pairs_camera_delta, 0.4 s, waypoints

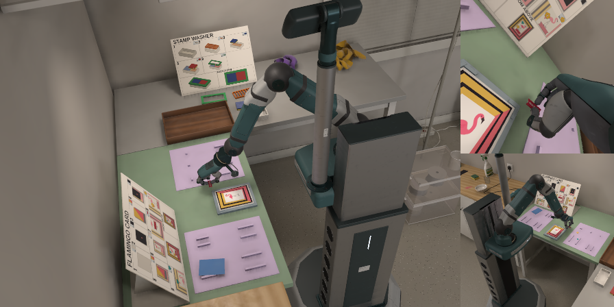R -88 125 1867, 4 61 79, -99 12 -4, 2, tips 18 33 107, 19 56 108, 7 44 68. Base. Camera 1360, -9 -74 -67

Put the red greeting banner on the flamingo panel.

position x=+92 y=+15 z=-35 rotation rx=+0.6 ry=-2.8 rz=-2.6 grip=-2 thumb thumb_x=+0 thumb_y=+1 thumb_z=-2 index index_x=+0 index_y=-3 index_z=-1 middle middle_x=+0 middle_y=+0 middle_z=+1 | base forward=+0 left=+0 turn_left=+0.0
